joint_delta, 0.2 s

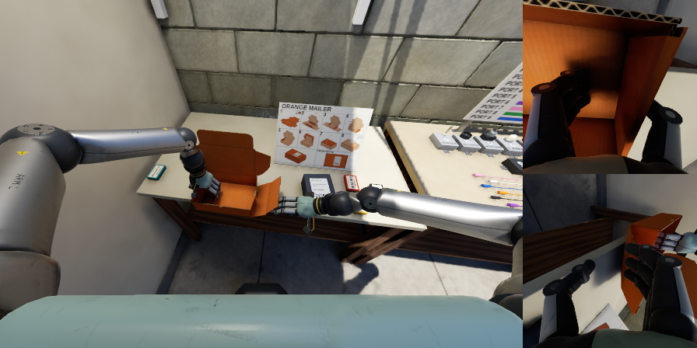R joints 57 61 -95 116 -21 -4 41, 445 -90 855, 23 71 -67, -2 69 73, 44, tips 0 -32 145, 23 30 147, 0 30 147, -23 29 147. L joints 87 36 -115 86 -64 -1 43, 549 246 821, 0 2 -100, 12 99 2, 60, tips 0 40 145, 23 -38 146, 0 -38 146, -23 -38 146. Torso joints 774. Base. Head 0 52. Camera 125 -2 1495, 62 0 -78, 0 -100 0

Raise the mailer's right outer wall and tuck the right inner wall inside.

R592435507478375517593501t500500500i500499500m500500499r500501500 L490485492486500489507498t500500500i500491501m500501500r500495502 T499 B500500500
